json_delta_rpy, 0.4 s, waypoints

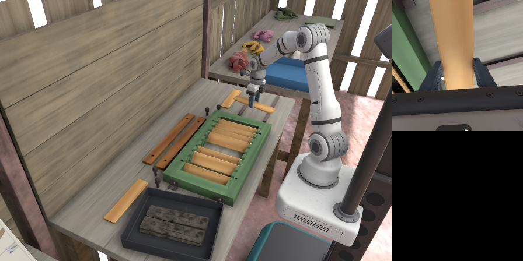R 474 -302 895, 0 -3 -100, -10 -99 3, 51. Base. Camera 13 1078 1733, 41 -70 -58, -86 -52 2

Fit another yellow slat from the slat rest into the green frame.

{"arm": {"position": {"x": 1.0, "y": 161.7, "z": 17.4}, "rotation": {"roll": -23.6, "pitch": 1.9, "yaw": 5.6}, "grip": 0.34}}
